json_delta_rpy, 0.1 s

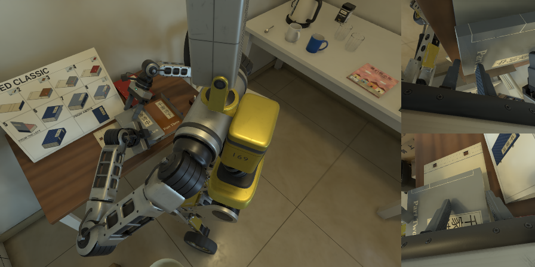R 433 -65 65, 19 67 -72, 88 -44 -19, 66. L 291 13 60, -12 -63 -76, 70 -60 39, 30. Base. Camera -48 419 821, 17 -55 -82, -92 -38 6

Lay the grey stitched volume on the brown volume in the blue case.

{"right": {"position": {"x": -9.6, "y": -20.2, "z": 0.0}, "rotation": {"roll": -0.1, "pitch": -0.2, "yaw": -0.2}, "grip": 0.57}, "left": {"position": {"x": -9.5, "y": -20.1, "z": 0.1}, "rotation": {"roll": 0.1, "pitch": 0.0, "yaw": -0.8}, "grip": 0.25}}
